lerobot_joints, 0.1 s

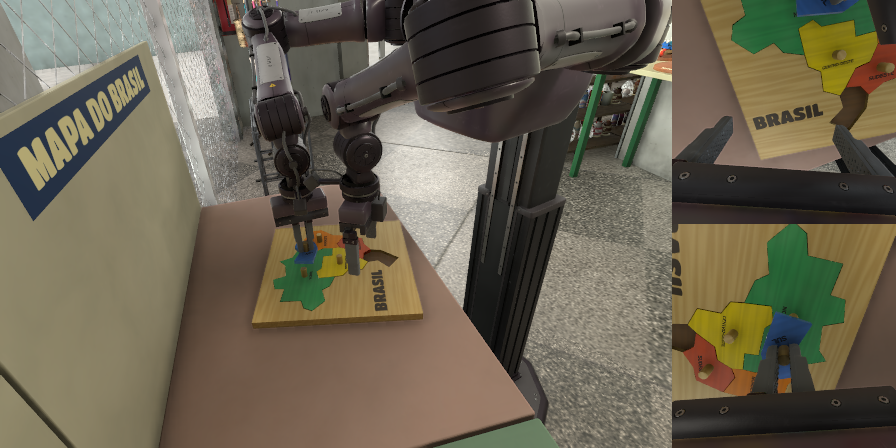R joints 90 31 -114 107 -67 -7 86, 410 -113 904, 0 0 -100, 98 -20 0, 11. L joints 95 15 -112 115 -69 -4 143, 337 18 943, 0 0 -100, -72 -69 0, 110. Torso joints 810. Base. Camera 614 534 1382, -34 -77 -54, -89 45 -9
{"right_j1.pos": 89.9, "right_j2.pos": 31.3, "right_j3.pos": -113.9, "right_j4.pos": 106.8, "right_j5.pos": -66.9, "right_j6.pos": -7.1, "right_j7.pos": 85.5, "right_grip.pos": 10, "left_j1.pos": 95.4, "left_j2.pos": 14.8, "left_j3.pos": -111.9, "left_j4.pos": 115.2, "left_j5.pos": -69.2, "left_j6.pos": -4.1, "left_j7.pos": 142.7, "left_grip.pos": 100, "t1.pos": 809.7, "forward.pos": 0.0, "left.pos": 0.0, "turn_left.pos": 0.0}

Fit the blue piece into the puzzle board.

{"right_j1.pos": 90.9, "right_j2.pos": 29.0, "right_j3.pos": -116.6, "right_j4.pos": 116.2, "right_j5.pos": -65.8, "right_j6.pos": -10.8, "right_j7.pos": 75.1, "right_grip.pos": 0, "left_j1.pos": 97.1, "left_j2.pos": 26.1, "left_j3.pos": -115.1, "left_j4.pos": 122.3, "left_j5.pos": -68.1, "left_j6.pos": -6.1, "left_j7.pos": 137.7, "left_grip.pos": 100, "t1.pos": 809.1, "forward.pos": 0.0, "left.pos": 0.1, "turn_left.pos": 0.0}
